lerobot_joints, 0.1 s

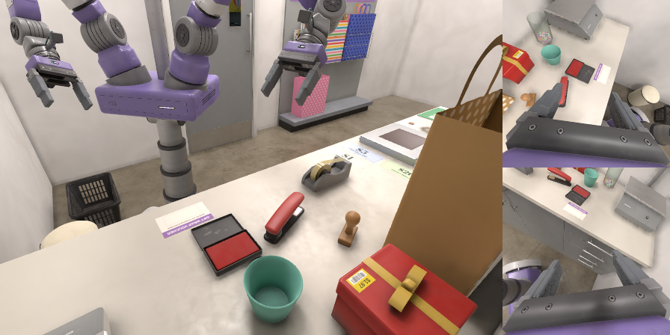R joints -8 17 -12 144 101 25 -12, 379 -61 1134, 41 61 -68, 91 -18 38, 94. L joints 59 14 -5 100 45 62 58, 351 502 1187, 63 -36 -69, -50 -87 -1, 85. Torso joints 382. Camera 951 550 1366, -83 -17 -54, -20 98 1
{"right_j1.pos": -8.4, "right_j2.pos": 16.7, "right_j3.pos": -12.2, "right_j4.pos": 143.8, "right_j5.pos": 101.5, "right_j6.pos": 25.0, "right_j7.pos": -11.8, "right_grip.pos": 100, "left_j1.pos": 58.6, "left_j2.pos": 14.1, "left_j3.pos": -5.4, "left_j4.pos": 99.8, "left_j5.pos": 45.5, "left_j6.pos": 61.5, "left_j7.pos": 57.9, "left_grip.pos": 91, "t1.pos": 382.0}

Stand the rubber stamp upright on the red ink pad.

{"right_j1.pos": -8.4, "right_j2.pos": 16.7, "right_j3.pos": -12.2, "right_j4.pos": 143.8, "right_j5.pos": 101.4, "right_j6.pos": 25.0, "right_j7.pos": -11.7, "right_grip.pos": 100, "left_j1.pos": 57.3, "left_j2.pos": 18.1, "left_j3.pos": -6.2, "left_j4.pos": 97.3, "left_j5.pos": 47.9, "left_j6.pos": 54.4, "left_j7.pos": 62.8, "left_grip.pos": 83, "t1.pos": 382.0}
